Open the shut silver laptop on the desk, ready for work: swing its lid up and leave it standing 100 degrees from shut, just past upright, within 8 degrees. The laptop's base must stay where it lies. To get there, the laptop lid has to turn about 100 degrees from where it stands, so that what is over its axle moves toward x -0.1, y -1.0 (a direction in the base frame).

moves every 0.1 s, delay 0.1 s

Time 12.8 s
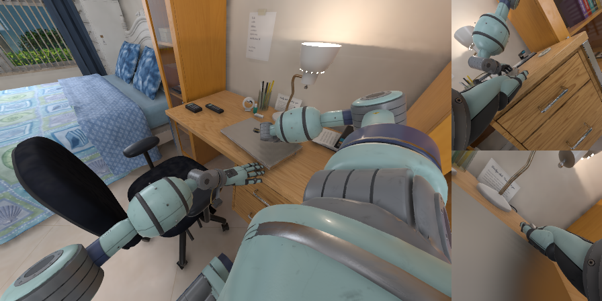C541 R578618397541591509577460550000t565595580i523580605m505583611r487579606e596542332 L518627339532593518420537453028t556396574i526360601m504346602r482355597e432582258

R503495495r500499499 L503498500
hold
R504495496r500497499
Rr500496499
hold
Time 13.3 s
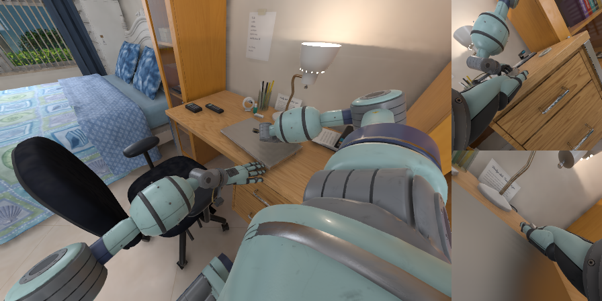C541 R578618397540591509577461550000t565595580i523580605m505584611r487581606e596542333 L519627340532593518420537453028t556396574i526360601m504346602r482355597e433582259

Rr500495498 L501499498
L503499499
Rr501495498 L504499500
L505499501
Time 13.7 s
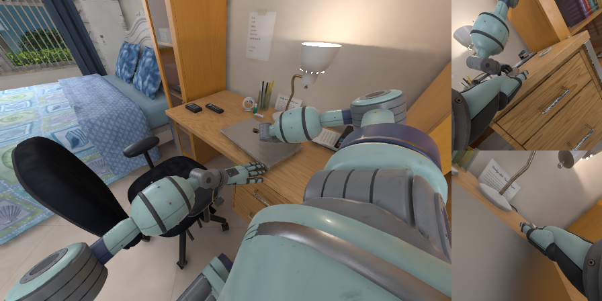C541 R578618397540591509577461550000t565595580i523580605m505584611r486579606e596542333 L519627340532593518420537453028t556396574i526360601m504346602r482355597e434582259

L505499501
hold
Rr500494498
L504499499m498499498
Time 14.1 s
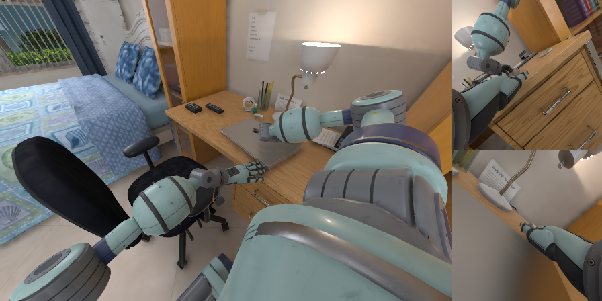C541 R578618397540591509577461550000t565595580i523580605m505584611r487580606e596542333 L520627341533593519420538453027t556396574i526360601m506348603r482355597e435582259

hold
Rr500493498
Lm497498498
hold
Rr499492498 L503498499
L504497499m497498498
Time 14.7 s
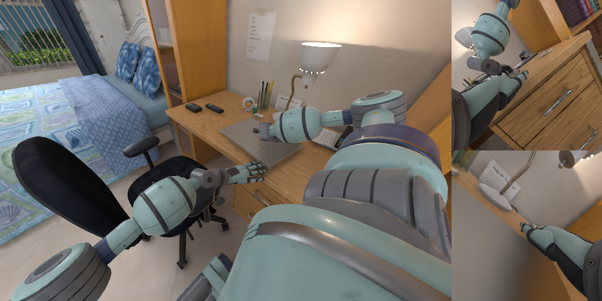C541 R578618397540591509577461550000t565595580i523580605m505584611r487580606e596542333 L520626341533592519420538453027t556396574i526360601m505348603r482355597e435582259

L504496499m497497497
Rr500491497 L504496499
L504495499m497495495
Rr501491497 L504495499m497496495
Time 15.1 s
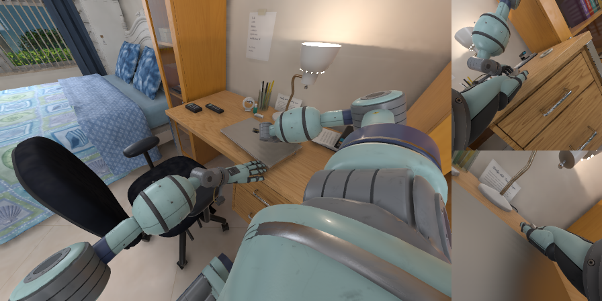C541 R578618397540591509577461550000t565595580i523580605m505584611r486580606e596542332 L520626341532593519420538453026t556396574i526360601m505350606r482355597e435582259

L504495500m497493491
L504494500m497493491
L504494499m497492489
L504494499m497491488
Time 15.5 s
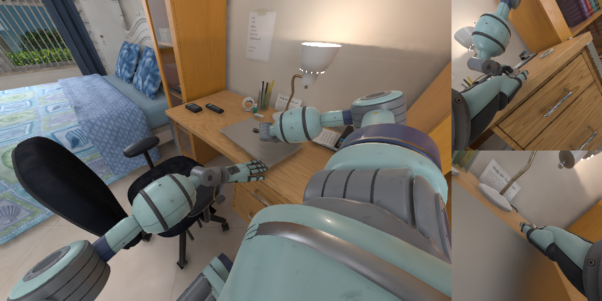C541 R578618397540591509577461550000t565595580i523580605m505584611r487579606e596542332 L520625341532593519420537453026t556396574i526360601m503350606r482355597e435581259

L503495499m499493490
L503496499m501497496
L502496499m502500499
L502496499m502501500
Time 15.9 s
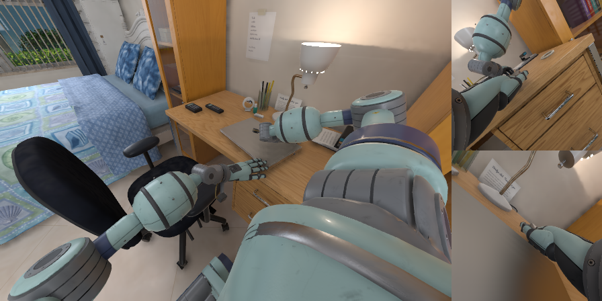C541 R578618397540591509577461550000t565595580i523580605m505584611r487575605e596542333 L521623342532593519420537453028t556396574i526360601m503347603r482355597e435580260

Rr500497499 L502496499m501501500
Rr500498499 L503497500m501501500
Rr500500499 Lm501501500
Rr501501500 L501498498m500496495
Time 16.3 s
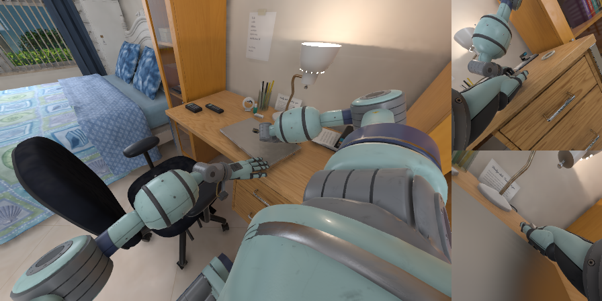C541 R578618397540591509577461550000t565595580i523580605m505584611r487574604e596542333 L522622342532593518420537453025t556396574i526360601m504351608r482355597e436579261

hold
Rr500502501
Rr500502501 Lm500496495
Rr500503501 L502498499
Rr500502501 L503497500m500501500
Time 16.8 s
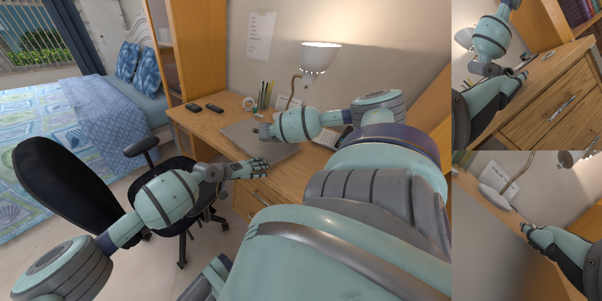C541 R578618397540591509577460550000t565595580i523580605m505584611r487576605e596542333 L522622342532593518420537453026t556396574i526360601m504350606r482355597e436579261

L504496500m500497496
L504496500
hold
L501498499
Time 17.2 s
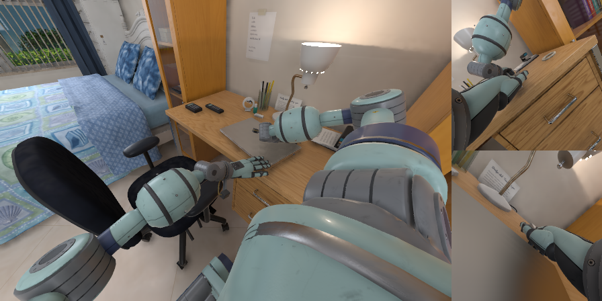C541 R578618397541591509577460550000t565595580i523580605m505584611r487578606e596542333 L523621343532593518420537453026t556396574i526360601m504350607r482355597e438578262

hold
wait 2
L500501498
L500503498
L501504498
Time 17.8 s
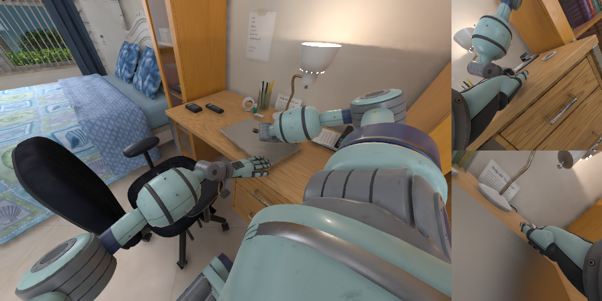C541 R578618397541591509577460550000t565595580i523580605m505584611r487578606e596542333 L523622343532593518420537453026t556396574i526360601m504350606r482355597e438579262

L501503498
L501503498
L500504498
L501504498
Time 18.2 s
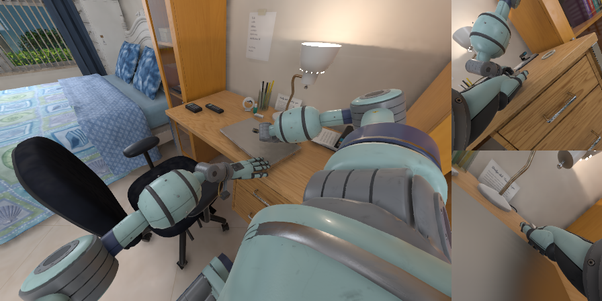C541 R578618397541591509577460550000t565595580i523580605m505584611r487578606e596542333 L523623343532593519420537453027t556396574i526360601m504349605r482355597e439580261

L500504498m500497496
R504497498e488488511 L501497498m500498496
Lm501498496
Li501497496m501500499
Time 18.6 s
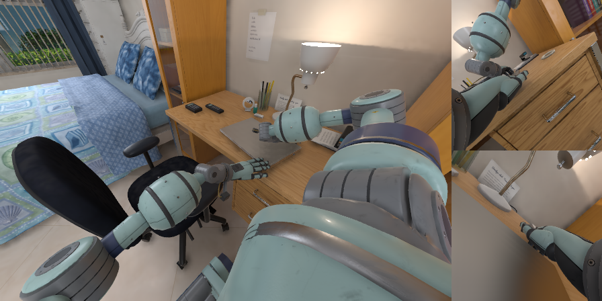C541 R578618397541591509577460550000t565595580i523580605m505584611r487578606e596542333 L524623343532593519420537453027t556396574i526359600m504349605r482355597e438580261

Lm500501500
L500499498i501497496m500497496
hold
L498499497m500496494
L496496495500500501500m500497494
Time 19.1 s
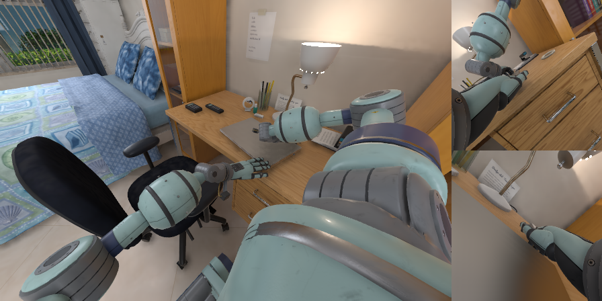C541 R577618397541591509577460550000t565595580i523580605m505584611r487578606e596542333 L523623343532593518420537453027t556396574i527359600m504349605r482355597e438580261

L491496492m500500499
L487499489m500499499
L488503489
L492508491
